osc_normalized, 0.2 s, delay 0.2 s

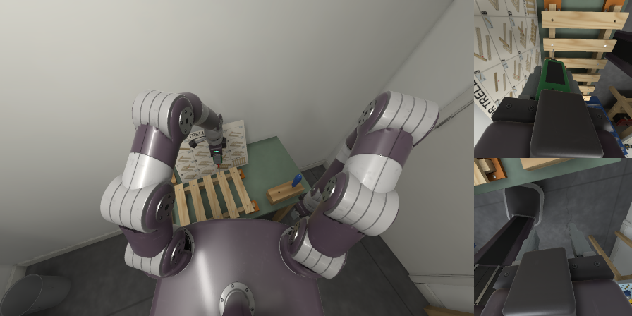R 211 -274 195, 1 -1 -100, 34 -94 1, 62. L 449 91 271, 0 2 -100, -98 -17 -1, 46. Base. Camera 14 -1 902, 56 0 -83, 0 -100 0

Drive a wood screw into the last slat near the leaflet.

[0.000, 0.000, 0.000, 0.000, 0.000, 0.000, -0.32, 0.074, -0.154, -0.062, 0.002, 0.012, 0.000, 0.23, 0.000, 0.000, 0.000]
